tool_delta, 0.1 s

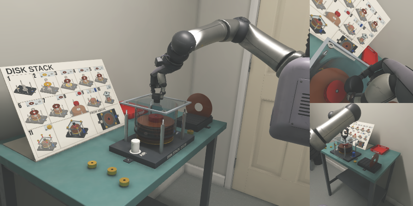R 19 201 822, 0 100 0, -56 0 83, 17, tips 12 18 104, 13 59 105, 5 37 56, -8 34 50. Base. Camera 388, 1 27 96, 100 -5 0

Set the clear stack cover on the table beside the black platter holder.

R500500460500500500485t503525492i503476492m500500498r500500498
